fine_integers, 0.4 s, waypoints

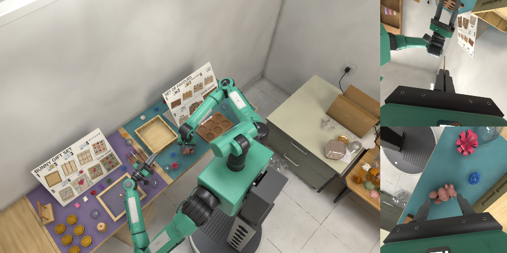R 432 -93 56, -1 0 -100, 82 57 -1, 67. L 481 130 230, 3 -98 18, 98 0 -19, 2. Base. Camera -147 519 1630, 36 -40 -84, -77 -64 -2
43209,-9270,5650,-14440,-27775,80,6726,48135,12991,23047,9705,12116,-14140,219,0,0,0

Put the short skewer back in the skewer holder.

43191,-9206,6595,-20351,-23870,123,6611,48127,13001,23067,9712,12115,-14135,0,0,-2,2
